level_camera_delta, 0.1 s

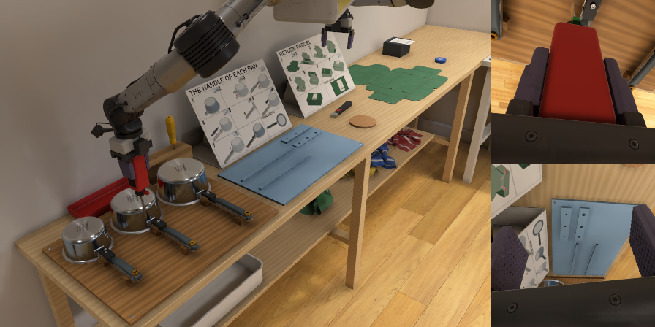R 342 577 1887, -6 99 -12, 91 0 -42, 94. L -315 630 1056, 0 100 1, 57 -1 82, 42. Base. Camera 865, -2 51 86, 100 4 0

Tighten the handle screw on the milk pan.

R500500500 L461493460500506500490 B500500500
